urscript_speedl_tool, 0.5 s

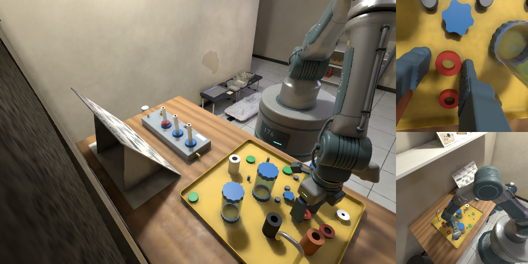R 304 543 293, 8 100 4, 91 -9 41, 42. Base. Camera 569, -3 64 77, 100 4 0

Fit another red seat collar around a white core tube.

speedl(in_tool([0.000, -0.002, 0.022, 0.00, 0.00, 0.00]), a=5)
rq_move(136)
set_base([0.000, 0.000, 0.000])
